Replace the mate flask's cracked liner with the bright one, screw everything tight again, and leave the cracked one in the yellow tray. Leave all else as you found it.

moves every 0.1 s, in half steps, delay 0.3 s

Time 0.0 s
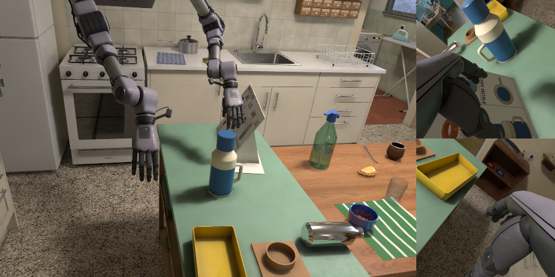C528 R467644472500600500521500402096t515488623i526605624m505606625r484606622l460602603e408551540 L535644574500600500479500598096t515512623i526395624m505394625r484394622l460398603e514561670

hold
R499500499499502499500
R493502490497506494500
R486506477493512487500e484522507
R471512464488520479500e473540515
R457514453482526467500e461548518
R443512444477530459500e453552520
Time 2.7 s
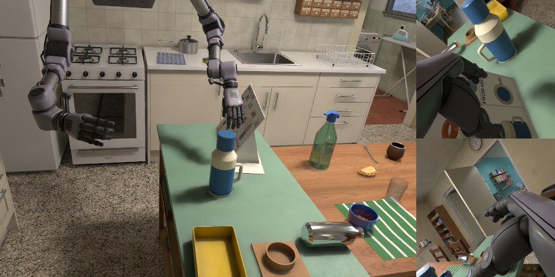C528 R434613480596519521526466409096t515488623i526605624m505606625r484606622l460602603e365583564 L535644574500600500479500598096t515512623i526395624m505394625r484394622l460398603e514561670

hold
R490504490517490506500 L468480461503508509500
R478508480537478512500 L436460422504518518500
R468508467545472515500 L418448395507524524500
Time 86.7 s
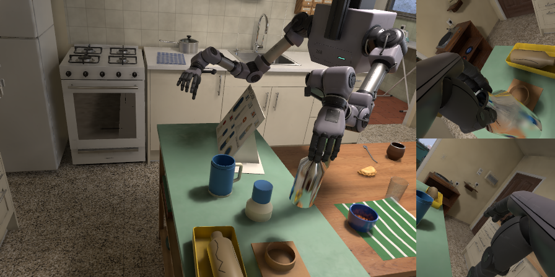C528 R494625597487582444482443420096t515487623i526604625m505606625r484607622l460603603e572618679 L582607452501600499549500587026t514472624i522432625m505429626r488437622l468435609e640607520

L388468566501560501500
L388476569500560500500
L394484572500558500500t506466486
L394492577501560501500
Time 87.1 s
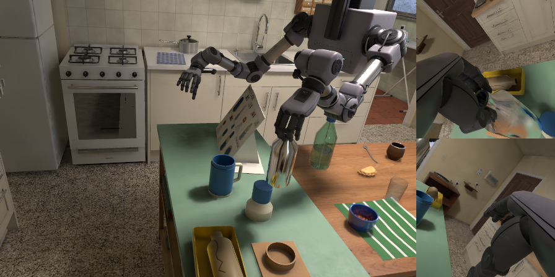C528 R494625597487582444482443420096t515487623i526604625m505606625r484607622l460603603e572618679 L561599464500600500582500558026t514472624i522432625m505429626r488437622l468435609e626597524

L397498580501560501500
L399504583500562503500
L408510586500562503500
L415518590501562501500
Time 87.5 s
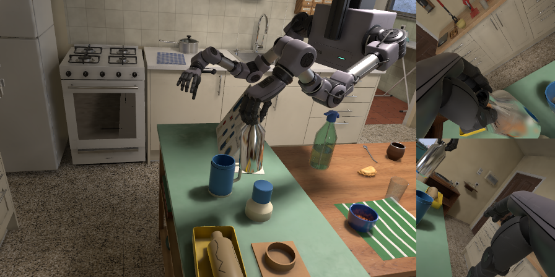C528 R494625596487582444482443420096t515487623i526604625m505606625r484607622l460603603e572618679 L539597480501600500598499518026t515472624i522432625m505429626r488437622l468435609e615586529

L429520582500556500500
L457514553500536500500
L484504518
L500502500501502501500
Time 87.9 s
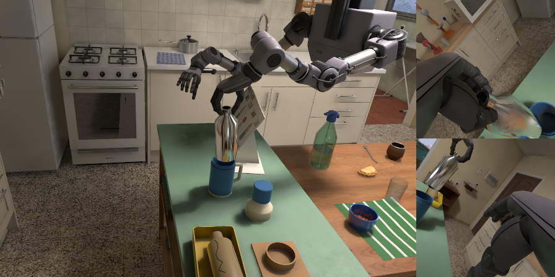C528 R494625597487582444482443420096t515487623i526604625m505606625r484607622l460603603e572618679 L522600498501600500597499475026t515472624i522432625m505430626r488437622l468435609e607572534

L501500499
hold
L501500501
L515504510501500499500
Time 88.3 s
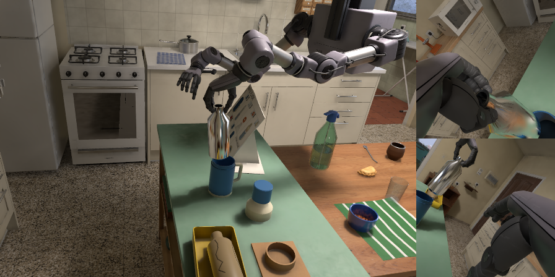C528 R494625596488582444482443420096t515487623i526604625m505606625r484607622l460603603e572618679 L520601500500600500595500469026t515472624i522432625m505430626r488437622l468435609e606569534

L532508522504500499500
L542512526506500500500
L539514523507500499500
L527516516
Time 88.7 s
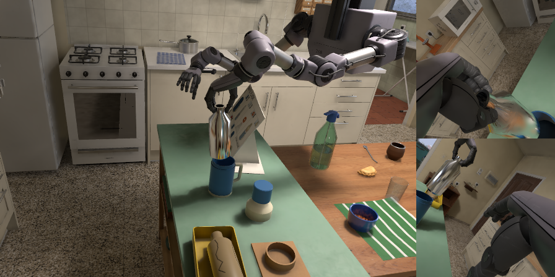C528 R494624596488582444482443420096t515487623i526604625m505606625r484607622l460603603e572617679 L523601502500600501595500469026t515472624i522432625m505430626r488437622l468435609e608576536

L515520510
L507524507
L503526503
L500528500
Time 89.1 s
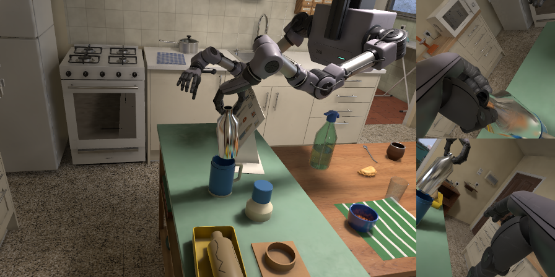C528 R494625596488582444482443420096t515487623i526604625m505606625r484607622l460603603e572617679 L529605506500600504595501469026t515472624i522432625m505430626r488437622l468435609e611586538

L499532499m500520491
L500544500
L504564501501500499500
L503568500
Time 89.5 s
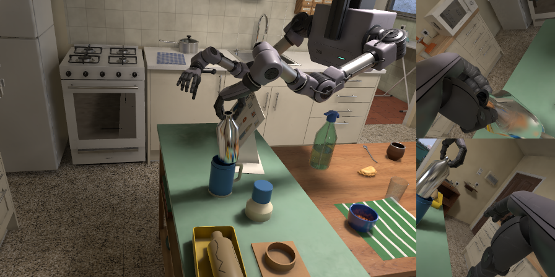C528 R493624596487582444482443420096t515487623i526604625m505606625r484607622l460603603e572617679 L529610506500600504595501469026t515472624i522432625m505429626r488437622l468435609e612588539

L499566499
L503578500t504464484m500515496
L510604507
L517624514
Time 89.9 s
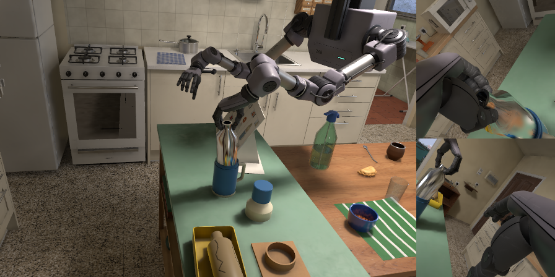C528 R493624596487582444482443420096t515487623i526604625m505606625r484607622l460603603e572617679 L528619506499600504595502469026t516473624i522433624m505431625r488437622l468435609e614592540

L510506513501500499500t505467488i499512497m500515496
Lt505472491i499510498m500515496
L507506510t504478494i499509498m500514496r500502499
hold
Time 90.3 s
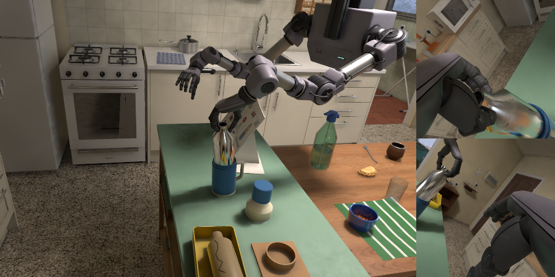C528 R493624595487582444483442420096t515487623i526604625m505606625r484607622l460603603e572617678 L527619504499600501595501470027t513472623i522432624m505427627r488436622l468435609e613591540

Lt504477492
L503506503t504475491i499510497
hold
Lt504473490i499511497m500515495
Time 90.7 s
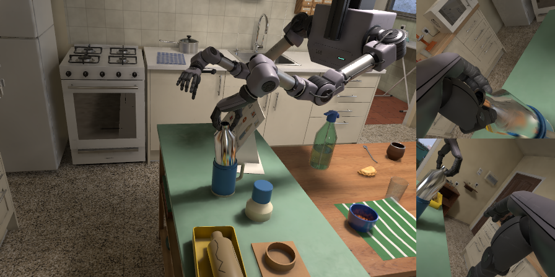C528 R493624596487582444482443420096t515487623i526604625m505606625r484606622l460603603e572618679 L527619505499600502595502470027t514472623i522432625m505427627r488437621l468435609e613591540

L506504503500500503500
L513504504500500506500t504471489i499513497m500516495r500502499
L515504507498500507500t504470488i499513496
L514502506497500508500
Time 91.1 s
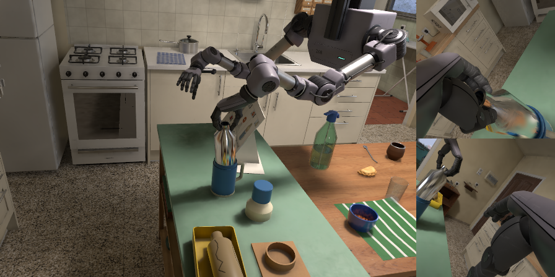C528 R494624596487582444482443420096t515487623i526604625m505606625r484606622l460603603e572617679 L528619505498600502595502470027t514471623i522432625m505427627r488437621l468435609e613592540

L513500507497500508500t504468487i499514496m500517495
L515500507497500508500t505467486m500517494
L514498506497500508500i499515496m500518494r500503499
L513494504498500507500t506466485i499516495
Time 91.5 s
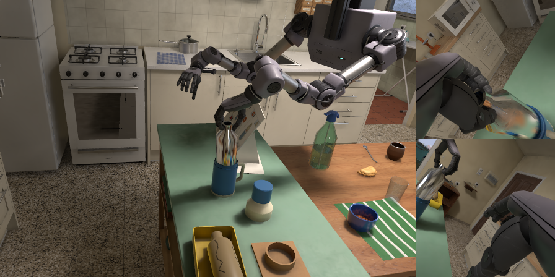C528 R494624596488582444482443420096t515487623i526604625m505606625r484606622l460603603e572617679 L530619506493600500595507470026t513471623i522432625m505427627r488437621l468435609e617598542

hold
L503498500
hold
hold
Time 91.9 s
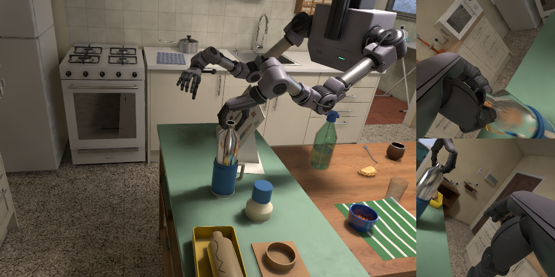C528 R494624597488582444482443420096t515487623i526604625m505606625r484606622l460603603e572617679 L533619508488599498595511470026t513470623i522432625m505427627r488437621l468435609e619603544

hold
L501504501497500500500
L500508503
L500512506497500500500
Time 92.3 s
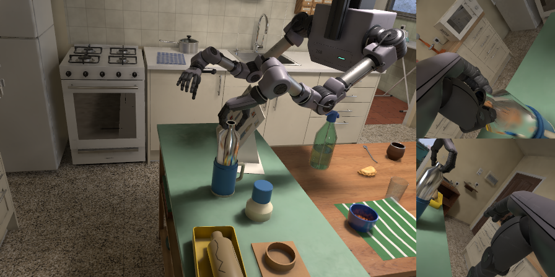C528 R494624597488582444482443420096t515487623i526604625m505606625r484606622l460603603e572617679 L533619507488599498595511470026t513470623i522432625m505427627r488437621l468435609e619603544

L500510503497500500500
L500510503
L500510500
L500510500
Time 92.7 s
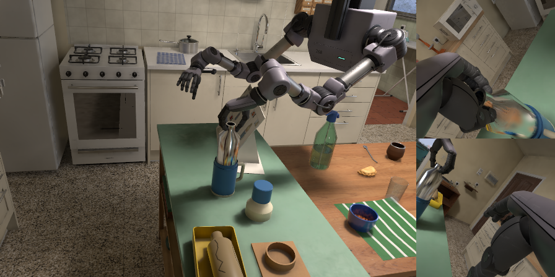C528 R494624597488582444482443420096t515487623i526604625m505606625r484606622l460603603e572617679 L533621508488599496595510469026t514470623i522432625m505427627r488437621l468435609e620604546

L500510500
L500512500
L500512500t505466484m500519493r500502500
L500512500
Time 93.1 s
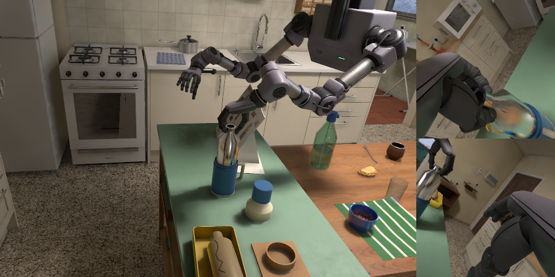C528 R494624596488582444482443420096t515487623i526604625m505606625r484606622l460603603e572617679 L533623508488599496595510469026t514470623i522432625m505427627r488437621l468435609e620605546

L500510500
L500510500r500501500
L500510500
L500510500
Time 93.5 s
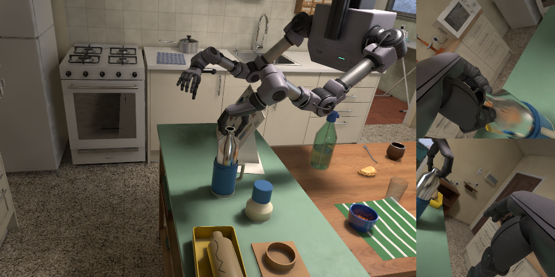C528 R494624596488582444482443420096t515487623i526604625m505606625r484606622l460603603e572617679 L533626508488599496595510469026t513470623i522432625m505427627r488437622l468435609e621605547

L500510500
L500512500
L500512500
L500510500
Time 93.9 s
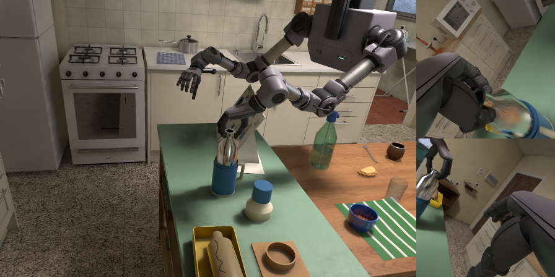C528 R494625596488582444482443420096t515487623i526604625m505606625r484606622l460603603e572617679 L533628508488599496595510469026t513470623i522432625m505427627r488436622l468435609e621606547

L500510500
L500510500
L500512500
L500510500
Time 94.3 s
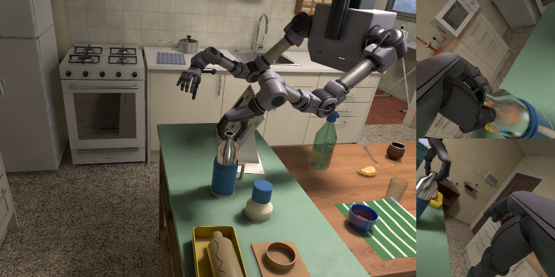C528 R494625596488582444482443420096t515487623i526604625m505606625r484606622l460603603e572617679 L533631508488599496595510469026t513470623i522432625m505427627r488436622l468435609e622607547

L500510500
L500510500
L500510500
L501510499
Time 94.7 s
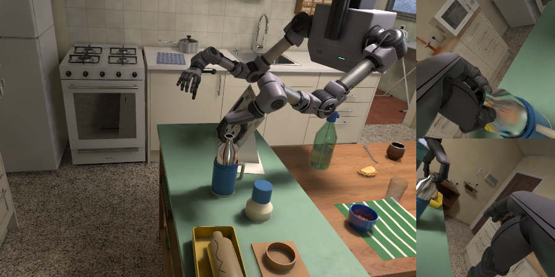C528 R494625596488582444482443420096t515487623i526604625m505606625r484606622l460603603e572617679 L533633508488599496595510469026t513470623i522432625m505427627r488436622l468435609e622607547

L501510499
L500512500
L500512500
L500510500
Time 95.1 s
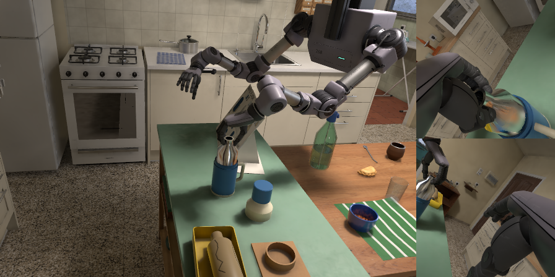C528 R494625596488582444482443420096t515487623i526604625m505606625r484606622l460603603e572617679 L533635508488599496595510469026t513470623i522432625m505427627r488436622l468435609e623608547

L500510500
L500510500
L500512500
L500510500
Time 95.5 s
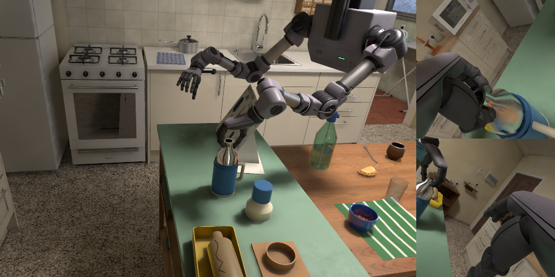C528 R494625596488582444482443420096t515487623i526604625m505606625r484606622l460603603e572617679 L533638508488599496595510469026t513470623i522432625m505427627r488436622l468435609e623608547

L500510500
L500510500
L500510500
L500510500t507466484r500501500
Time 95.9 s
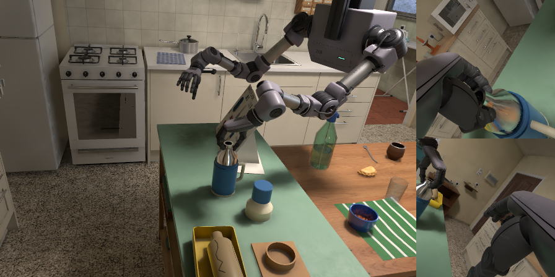C528 R494625596488582444482443420096t515487623i526604625m505606625r484606622l460603603e572617679 L533640508488599496595510469026t513470623i522432625m505427627r488436622l468435609e624609547

L500510500
L500498500
L501498501r500499500
hold
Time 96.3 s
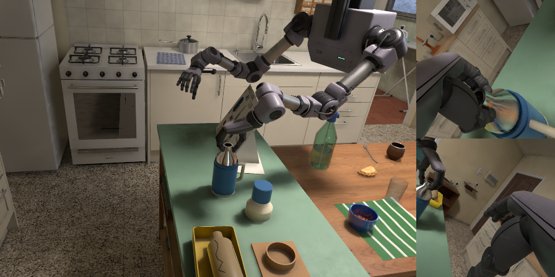C528 R494624596487582444482443420096t515487623i526604625m505606625r484606622l460603603e572617679 L533642508488599495595510469026t514470623i522432625m505427627r488436622l468435609e624609548

hold
Lr500502499
hold
L500500500t504475491i499512497m500514496
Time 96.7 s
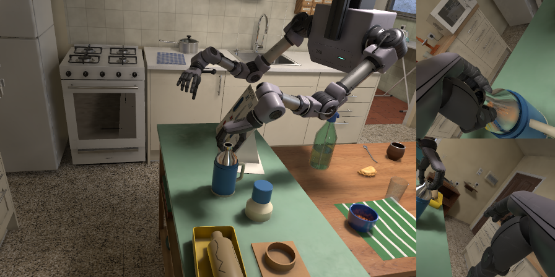C528 R494625596488582444482443420096t515487623i526604625m505606625r484606622l460603603e572618679 L533642508488599496595510469026t514470623i522432625m505427627r488435622l468435609e624609548

Lt501493498i500503499m500504499r500500501
L501500499t500501500i500499500m500499500r500499501
Lr500498500l500499500
Lm500499500r500498500l500498500
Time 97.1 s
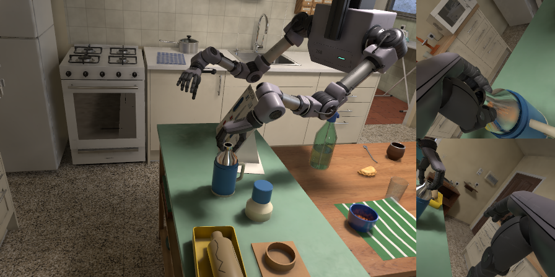C528 R494625596488582444482443420096t515487623i526604625m505606625r484606622l460603603e572617679 L533642508488599496595510469027t514471623i522431625m505427627r488436622l468435609e624609548

Lt500500499i500499500m500499500r500498500
Lt500503500i500497500m500497500r500496500l499496500
L500500500t500510500i501492500m500494499r499491500l498491500
Lt501514501i501489500m500493498r499490499l497488500
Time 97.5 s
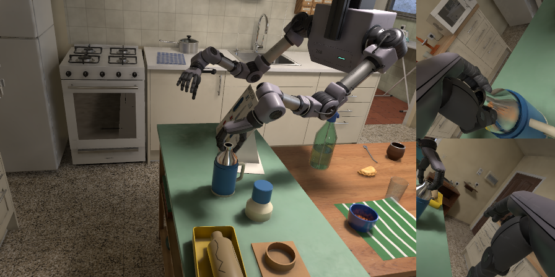C528 R494625597488582444482443420096t515487623i526604625m505606625r484606622l460603603e572617679 L533642508488599496595510469030t514472623i523429625m505425627r488434622l468433609e624609547

Lt501513501i501490500m500494498r499489499l498488500
Lt501507501m500498499r499492499
Li500499500m500501500
Li500502500r500498500
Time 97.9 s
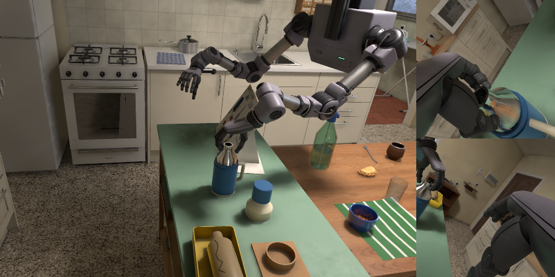C528 R494625596488582444482443420096t515487623i526604625m505606625r484606622l460603603e572617679 L533642508488599496595510469052t515485624i524418625m505418626r487423622l465421610e624609547

Lm500501500
hold
hold
L500478500
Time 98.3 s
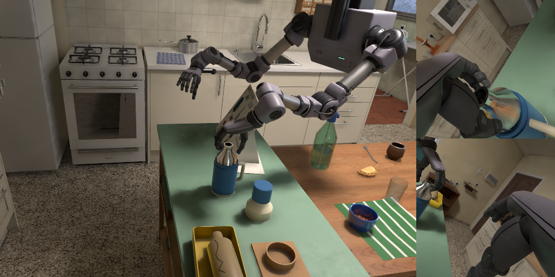C528 R494625596488582444482443420096t515487623i526604625m505606625r484606622l460603603e572617679 L533642508488599496595510469054t515488624i524418625m505418626r486418621l465418609e624609547

L500456500t500502500i500499500m500498500r500499500l500498500
L503440500499502499500t500505500i500495500m500495500r500495500l499496500
L510438502500506497500t500509500i501492500m500492500r499492500l499495500
L524436502500516497500i501493500m500493500
